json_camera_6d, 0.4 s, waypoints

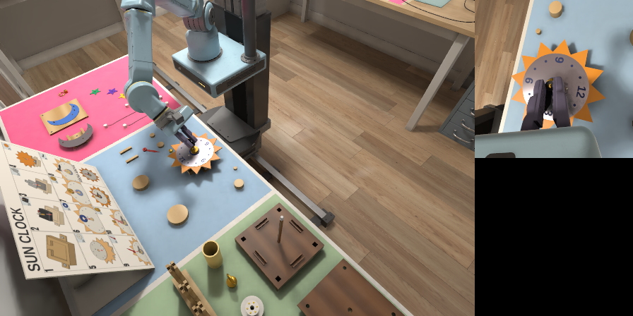R -144 -46 860, 66 68 32, -49 71 -52, 12. Base. Camera 1525, -6 -62 -79
{"arm": {"position": [-0.144, -0.046, 0.860], "rotation": [0.578, -0.185, -0.795, -0.486, 0.705, -0.517], "gripper": 0.012}, "base": [0.000, 0.000, 0.000]}

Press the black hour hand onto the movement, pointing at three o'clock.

{"arm": {"position": [-0.144, -0.041, 0.866], "rotation": [0.577, -0.186, -0.795, -0.486, 0.705, -0.517], "gripper": 0.000}, "base": [0.000, 0.000, 0.000]}
